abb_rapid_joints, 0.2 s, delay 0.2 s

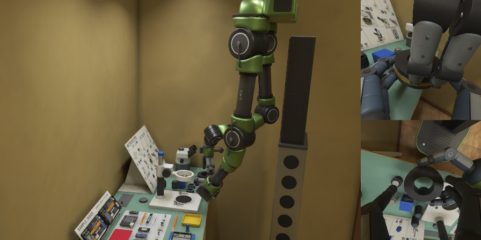R joints -46 -17 100 -39 -94 -73, 298 -96 901, 0 0 -100, -50 86 0, 99, tips 0 -59 145, 12 57 146, -12 58 146. L joints -26 -4 39 103 -77 -45, 295 -84 866, 51 -84 -16, -84 -53 12, 74, tips 0 47 145, 12 -54 147, -12 -35 147. Torso joints 832. Base. Camera -105 1579 1591, 31 -92 -23, -95 -32 3
T_ROB_R: MoveAbsJ [-45.7,-17.2,99.9,-38.6,-94.2,-73.5], vmax, fine, tool0;
T_ROB_R: g_MoveTo 98.9;
T_ROB_R: Set_thumb [0.0,-58.8,145.2];
T_ROB_R: Set_index [11.5,56.8,146.3];
T_ROB_R: Set_middle [-11.5,57.6,146.1];
T_ROB_L: MoveAbsJ [-26.5,-3.7,38.6,103.3,-77.3,-45.0], vmax, fine, tool0;
T_ROB_L: g_MoveTo 74.2;
T_ROB_L: Set_thumb [0.0,47.0,145.2];
T_ROB_L: Set_index [11.5,-53.5,146.6];
T_ROB_L: Set_middle [-11.5,-35.0,146.5];
Set_torso [831.9];
Set_base [0.0,0.0,0.0];

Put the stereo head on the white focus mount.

T_ROB_R: MoveAbsJ [-34.2,-20.2,110.2,-40.7,-89.8,-81.0], vmax, fine, tool0;
T_ROB_R: g_MoveTo 99.7;
T_ROB_R: Set_thumb [0.0,-59.7,145.1];
T_ROB_R: Set_index [11.5,56.9,147.1];
T_ROB_R: Set_middle [-11.5,57.7,146.1];
T_ROB_L: MoveAbsJ [5.0,-6.5,42.8,81.2,-90.6,-43.7], vmax, fine, tool0;
T_ROB_L: g_MoveTo 59.7;
T_ROB_L: Set_thumb [0.0,30.6,144.1];
T_ROB_L: Set_index [11.5,-32.5,146.5];
T_ROB_L: Set_middle [-11.5,-34.2,146.5];
